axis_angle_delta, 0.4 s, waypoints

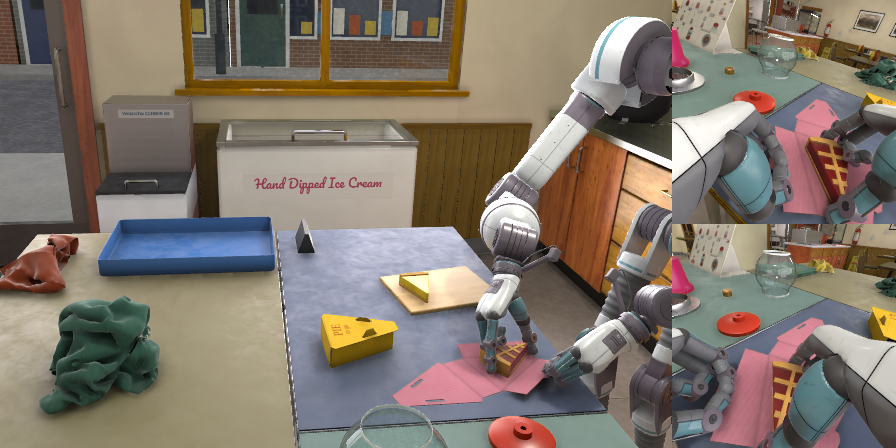R 721 145 19, -2 45 -89, 100 8 1, 75, tips 23 -9 152, 22 118 155, 8 54 93. L 690 217 17, 30 -60 -74, -90 -44 -1, 0, tips 24 -48 133, 29 -64 134, 9 -55 85. Base. Camera 1599 901 722, -48 -80 -36, -86 50 3

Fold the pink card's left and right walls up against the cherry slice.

right position: -0.1 0.0 -0.4; rotation: -0.06 1.00 0.01 0.6; gripper: 6.0; thumb: -0.1 0.5 0.1; index: -0.1 -0.5 0.1; middle: 0.0 0.0 0.0
left position: 0.0 0.0 -0.1; rotation: -0.29 0.96 -0.04 0.1; thumb: 0.0 -0.1 0.0; index: 0.0 0.0 0.1; middle: 0.0 0.0 -0.1
base: 0.0 0.0 0.0
